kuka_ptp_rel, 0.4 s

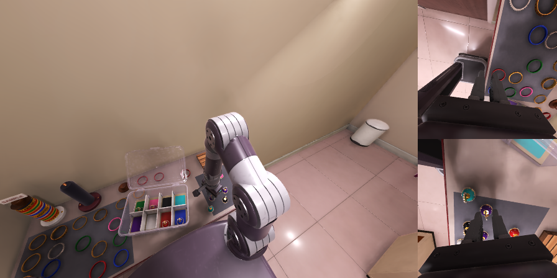R joints 1 7 46 120 -2 6 70, 296 -192 894, 1 0 -100, 93 36 0, 24. L joints 60 2 22 132 0 24 -150, 181 398 990, -1 -1 -100, 100 0 -1, 16. Torso joints 735. Base. Camera 15 -35 1615, 64 -32 -70, -44 -90 0

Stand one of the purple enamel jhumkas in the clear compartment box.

R: PTP_REL {A1 0.08, A2 1.32, A3 1.04, A4 -0.92, A5 -0.49, A6 -1.44, A7 0.41}
